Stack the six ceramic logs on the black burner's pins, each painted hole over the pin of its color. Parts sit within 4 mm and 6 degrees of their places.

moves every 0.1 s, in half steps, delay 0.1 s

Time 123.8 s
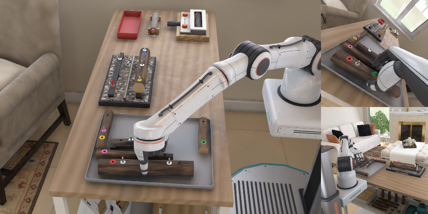C536 R491750512500600507502493600059t522526677i530606678m506606678r482607673l461610656e575664536

R504510502
R504506502
R502506501
R501508503
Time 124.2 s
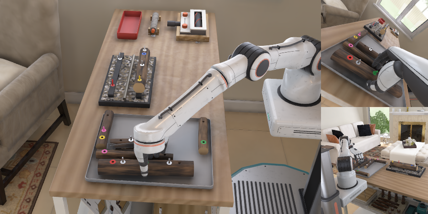C536 R491752512500600507502493600059t522526677i530606678m506606678r482607673l461610656e575665536

R501508503
R504506502
R504504502
R504504502
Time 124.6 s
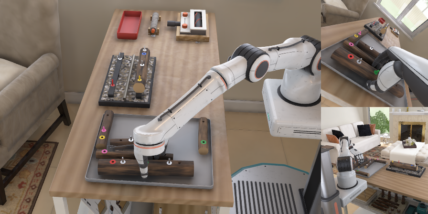C536 R491754512500600507502493600059t522526677i530606678m506606678r482607673l461610656e575666536

R501500503
hold
hold
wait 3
R502498505
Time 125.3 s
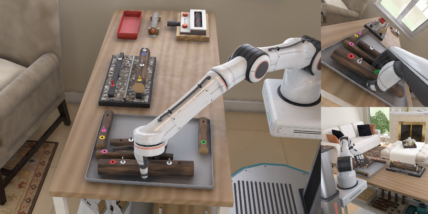C536 R491755512500600507502493600059t522526677i530606678m506606678r482607673l461610656e575666536

hold
hold
Rt500501500i500499500r500499500l500501500
Rt500507500i500493500m500494500r500493500l500496500
Rl500494500
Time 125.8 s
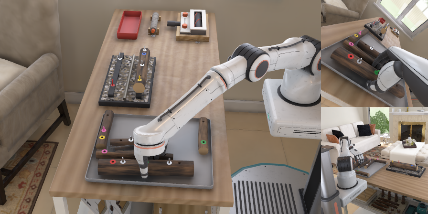C536 R491755512500600507502493600059t522526677i530606678m506606678r482607673l461610656e575666536

Rt500510498i500496499m500499499
Rt501522495i500492498m500498498
Rt503536490i499485496m500494497r500497499
Rt503535490i499482496m500492498r500495498
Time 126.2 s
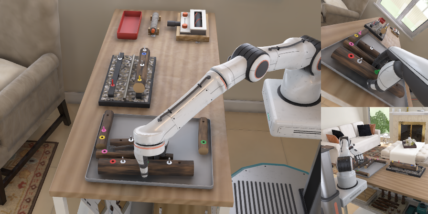C536 R491755512500600507502493600051t522531676i530602678m506603677r482602673l460604656e575666536

Rt503536490i499479495m500489498r500493498l500497500
Rm501488498l500496500
Rt502536489r501494499
Ri500479495
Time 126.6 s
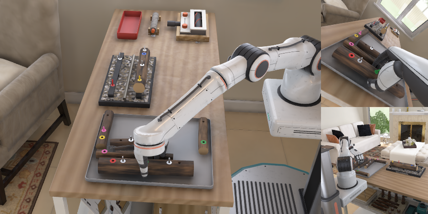C536 R491755512500600507501493600048t522533676i529602678m505602677r482601673l460602656e575666536

Rt502537489m500490497
R502486501
R502470501
R500444504
R500420511500498500500
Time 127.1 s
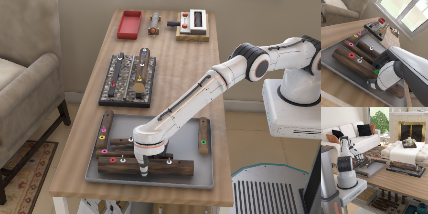C536 R491753512500600507502493600048t523532676i530602678m505602678r483600673l460600656e575665536

R497400523500494500500
R492390540500488500500
R487396564500482500500
R481414587500476500500
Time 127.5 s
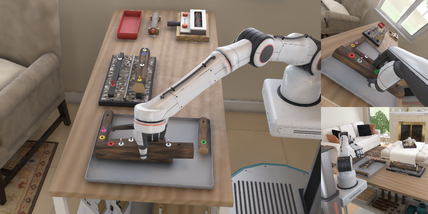C536 R490734517500600507497493600048t523532676i530602678m505602678r483600673l460600656e578651540

R477438603500470500500
R473460612500466500500
R473478617502466501500
R474488621502466501500t500537489r500494499
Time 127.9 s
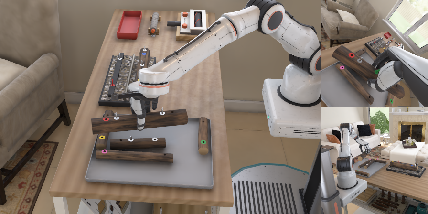C536 R485721538499600506475494597048t523532676i530602678m505602678r483600673l460600656e584630554

R472492620502464501500
R471494622501464503500
R472494620501466503500
R472494620501466503500
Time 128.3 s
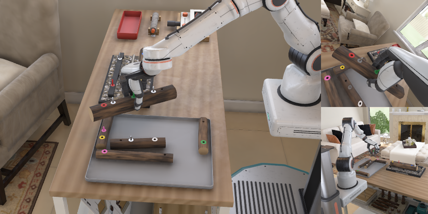C536 R478720564497600506450494586048t522532676i530602678m505602678r482600673l460600656e590618569

R472494620501466503500
R471494622501466503500
R469492621501466503500
R469492621501464503500
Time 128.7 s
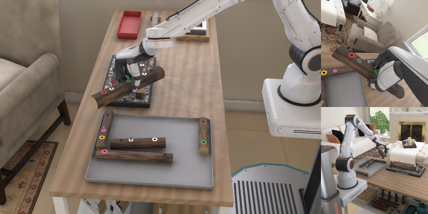C536 R472720590496600505429494570048t522532676i530602678m505602678r482600673l460600656e594613582

R471494618501466503500
R474494610501468503500
R475492602500472504500
R478492590500476504500
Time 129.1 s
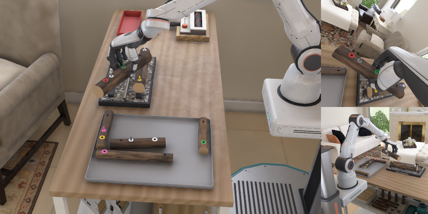C536 R466720614495600504413494549048t522532676i530602678m505602678r482600673l460600656e594613593

R478492580501478503500
R481494572501480503500
R482496568501482503500
R484500571501482503500
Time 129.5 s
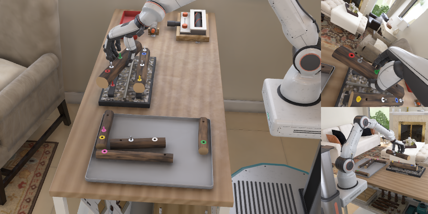C536 R462720632494600503406493532048t522532676i530602678m505602678r482600673l460600656e590616602

R483502573501480503500t499537489m501490497r501493498
R481508577499478502500
R481518583499476502500
R483530577498478504500
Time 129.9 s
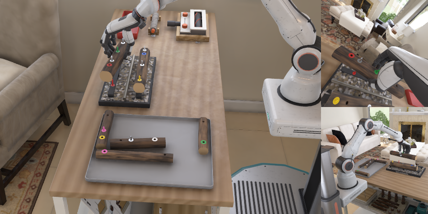C536 R458722647493600502402493517048t522532676i530601678m506602678r483600673l460600656e585622611

R488538556498484504500
R492534529501492503500
R498524510
R502510501
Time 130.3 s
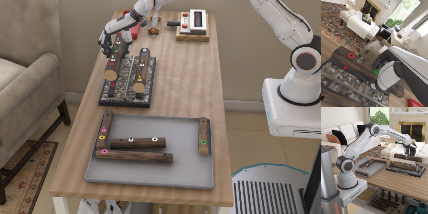C536 R455730660493600501400493504048t522532676i530601678m506602678r483600673l460600656e579632620

R503502499
R501498498500500500500
hold
hold
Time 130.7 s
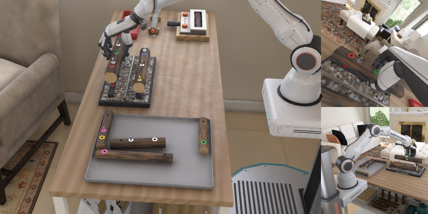C536 R455732661492600501400492504048t522532676i530601678m506602678r483600673l460600656e579633621

hold
R503494499
hold
R503494497
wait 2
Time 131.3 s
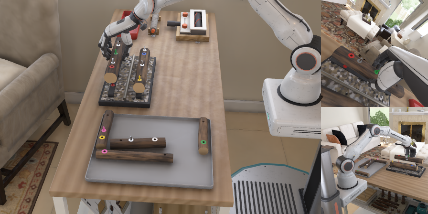C536 R455733660492600501400492504048t522532676i530601678m506602678r483600673l460600656e579633621

hold
R501496498
R502500496
R502504496502500501500
R502506496503500499500
R501506498
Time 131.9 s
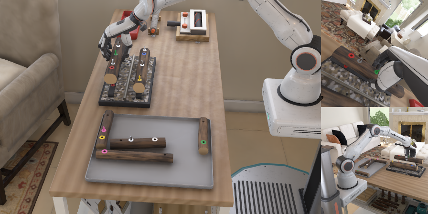C536 R455734660492600501400492504048t522532676i530601678m506602678r483600673l460600656e579633620

R503506499
R503504499
R503504499
R503504499
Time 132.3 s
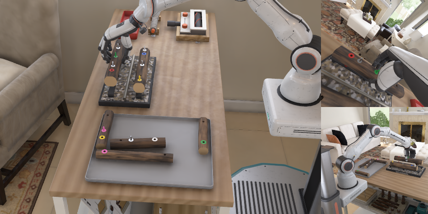C536 R454736660493600502400493504048t522532676i530601678m506602678r483600673l460600656e578634620

R503504499
R502504501
R503504499
R503504499
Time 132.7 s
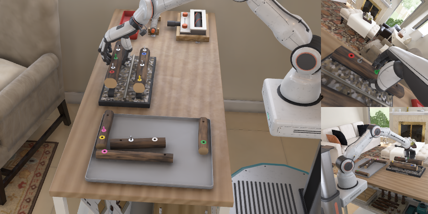C536 R454738660493600502400493504048t522532676i530601678m506602678r483600673l460600656e577635621

R503506499
R503506499
R503506499
R503504499
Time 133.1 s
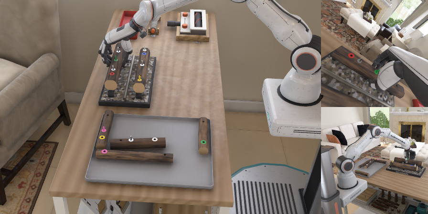C536 R455741660493600502400493504048t522532676i530601678m506602678r483600673l460600656e577636621

R503504499
R503502499
R501500498
hold
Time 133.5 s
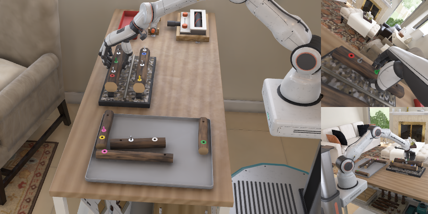C536 R455743660493600502400493504048t522532676i530601678m506602677r483600673l460600656e576637621

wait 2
R503500499t499521495i500489498m500495499r500496499
Rt500502500i500499500m500499500r500499500
R503498499t500499500i500501500m500501500r500501500l500501500
Rt500499500i500501500m500502500r500502500l500502500
Rt500499500i500502500m500502500r500502500l500503500
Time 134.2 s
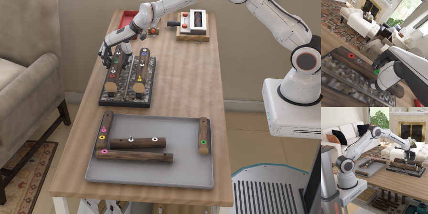C536 R454743660493600502400493504052t522530677i530603678m506602678r482601673l460601656e576637621

Rt500498500i500502500m500502500r500503500l500504500
Rt500493500i500506500m500505500r500506500l500509500
Rt499495500
R502498501i500502500m500502500
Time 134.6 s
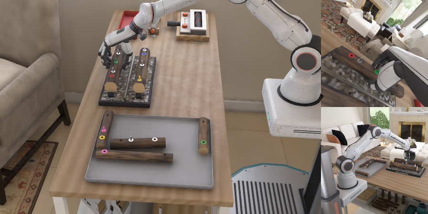C536 R454743660493600502400493504058t522527677i530606678m506606678r482605673l460606656e576637621

R503494499t500501500i500499500
R502478496t500501500
R502464486
R500452463
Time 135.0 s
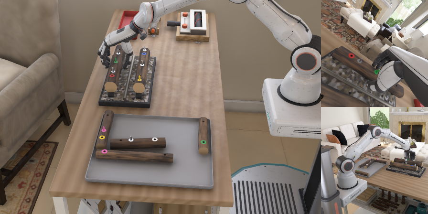C536 R454742659493600502400493504062t521525677i530608678m506608678r482608673l460611656e576636621

R500454437
R498462410501500498500
R499474393500502496500
R497484382
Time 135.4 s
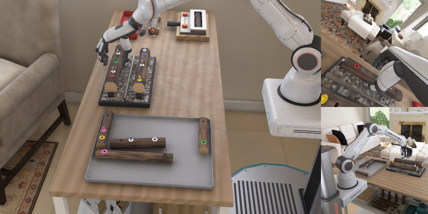C536 R454733647493600502400493505062t521525677i530608678m506608678r482608673l460611656e579629614

R498490380499500497500
R499496378500498496500
R497496382
R498498380499500497500
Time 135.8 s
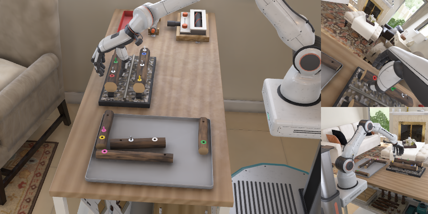C536 R453731621495600502400495505062t521525677i530608678m506608678r482608673l460611656e581625603

R499498378497500497500
R499500378497500497500
R497504382
R499514383499500497500
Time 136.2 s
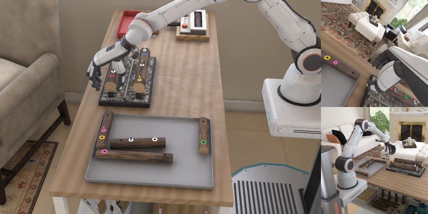C536 R452731595498600501400498505062t521525677i530608678m506608678r482608673l460611656e580624592

R498524389
R499542402499500497500
R501554425
R501554457
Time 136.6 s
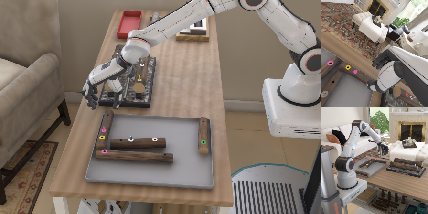C536 R451737571500600501400500506062t521525677i530608678m506608678r482608673l460611656e577628583

R501544481497500501500
R502528494
R503516499
R501506503
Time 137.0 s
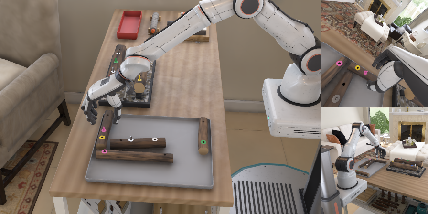C536 R451747564500600501400500506062t521525677i530608678m506608678r482608673l460611656e573632579

R503502503
hold
hold
hold
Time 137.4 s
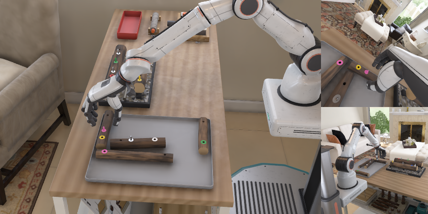C536 R451748564500600500400500506062t521525677i530608678m506608678r482608673l460611656e573633579

hold
R501498503
R500498504
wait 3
Rt500504500i500496500m500496500r500495500l501498499
R502504501t500505500i500495500m500495500r500494500l501492499
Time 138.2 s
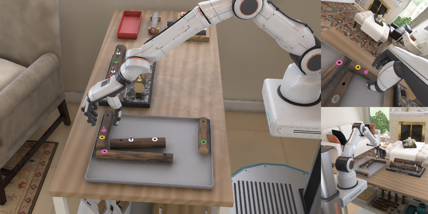C536 R451748565500600500400500506062t521525677i530608678m506608678r482608673l460611656e573633580

R502508501t500505500i500495500m500495500r500494500l500496500
R502510501t500504500i500495500m500495500r500495500l500495500
R502508501t500504500i500496500m500496500
R502510501t500505499m500499500
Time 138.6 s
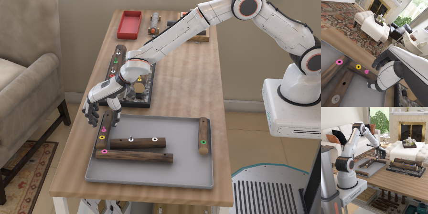C536 R450750565500600500400500506050t522530677i530602678m506602678r482601673l461605655e572633580

R502510501t499500500m500499500
R502508501t500505499i500497499m500499499
R502508501t501514497i500492498m500496499
R502508501t500499500i500501500m500500501r500501500
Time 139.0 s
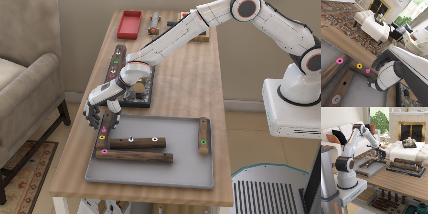C536 R450753564500600500400500506044t521534676i530599678m506600678r482599673l461603655e571635579

R502508501t500495501i500503501m500500501r500500499
R504508502t499491502
R504508502t500497501
R501506503
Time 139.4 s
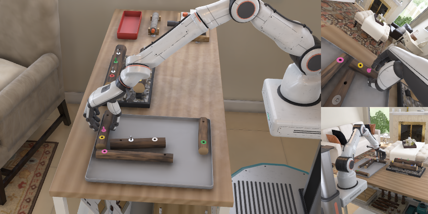C536 R450755564500600500400500506043t521534676i530599678m506599678r482599672l461603655e571636579

R501504503t500501500
hold
hold
R502496501
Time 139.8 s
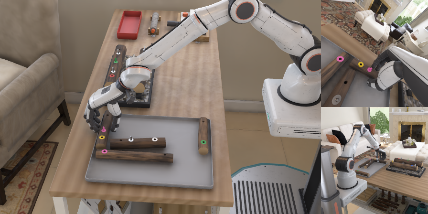C536 R450756565500600500400500506044t521534677i530599678m506599678r482599672l461603655e570636579

hold
Rt500505500i500496500m500496500r500497501l500496500
Rt500510500i500490500m500490500r500492501l500490500
Rt500506499i500497500m500498500r500494500l500493500
Rt501517496i500493498m500496498r500495500l500496500
Rt503530490i499487495m500493496
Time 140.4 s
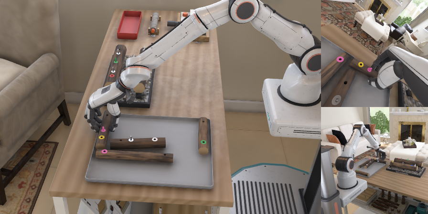C536 R450756564500600500400500506035t521538677i530594679m506595679r482593673l461595655e570636579

Rt503536487i499482494m500490496r500494498
Rt503533488i499481494m501489496r500493498
R504498502498502499500t503534488i500478494m501487496l500498500
hold
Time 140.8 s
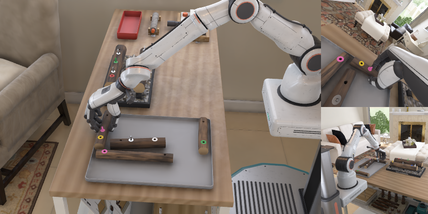C536 R450756564500600501400500505031t522543676i529595678m505595678r482593673l461594655e570636579

Rl500498500
hold
R504494502
R504480502
R502460501500500500500
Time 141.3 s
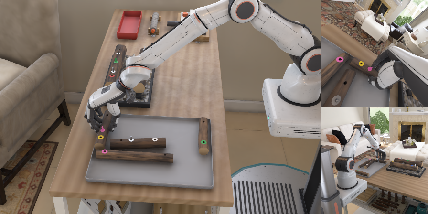C536 R451756565500600500400500506031t522542676i530594678m506595678r482592673l461592655e570636579

R502438505
R504420512500496500500
R507406525500488500500
R509400536500482500500t501535487r501494498
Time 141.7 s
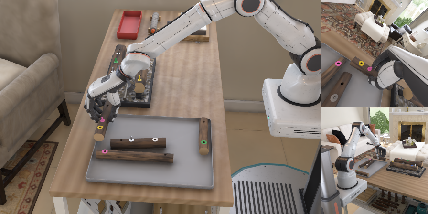C536 R451742566500600500400500504031t523542676i530594678m506593678r482591673l461592655e574631580

R513414551500476500500
R517434559498472499500
R516452565498470499500
R516462567498470499500
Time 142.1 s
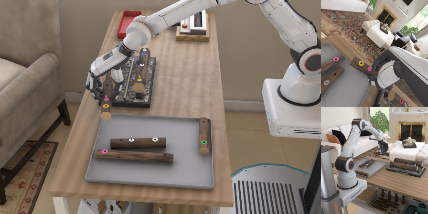C536 R454725577499600500401499485031t523542676i530594678m506593678r483591673l461592655e581623587

R518474572498468499500
R520480577498464499500t500535487r500495498
R522488587498460499500
R525494597497454501500
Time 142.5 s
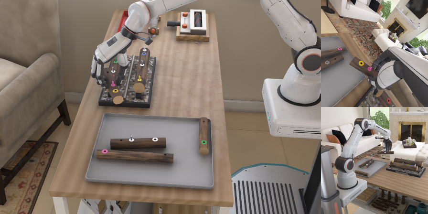C536 R458720592499600500409499460031t523542676i530594678m506593678r482591673l461592655e583621596

R527500607497450501500
R530502616498446499500
R529502612499448497500
R526504599499454497500
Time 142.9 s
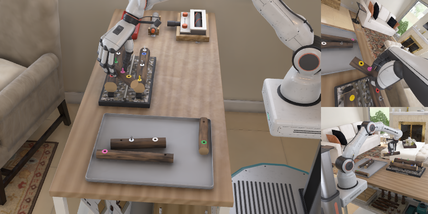C536 R464720615498600499430498428031t523542676i530594678m506593678r482591672l461592655e579628609

R522508583499462497500t499535487
R519510560499472497500
R513508538501482498500
R508508523501490498500
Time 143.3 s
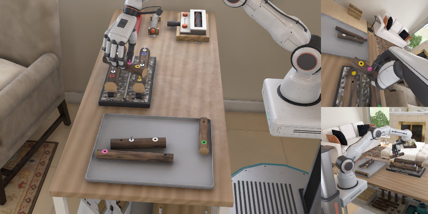C536 R468722630498600498451498413031t523542676i530594678m506593678r482591672l461592655e573640620

R506506511
R505504504501498498500
R502500501
hold
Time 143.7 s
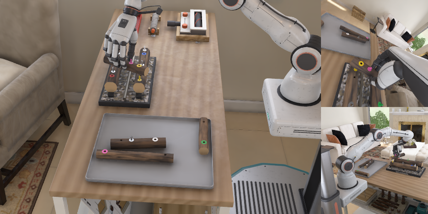C536 R468723633499600498455498411031t523542676i530594678m506593678r482591672l461592655e572644622

R503498499
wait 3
Rt498535487r501495499
R503498497
hold
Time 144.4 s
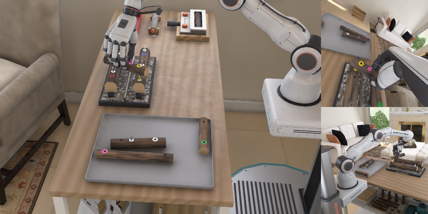C536 R468724633499600499455498411031t522542676i530594678m506593678r482591673l461592655e571644622

hold
hold
R501498498
R501504498
R503508499502502501500
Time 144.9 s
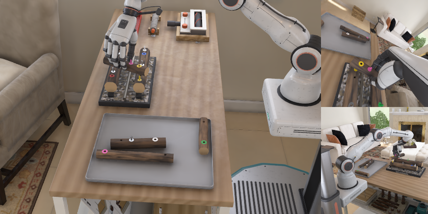C536 R468724632499600499455498411031t522542676i530594678m506594678r483592673l461592655e571644622

R503508499
R502504496
R503508499499500502500
R503508499
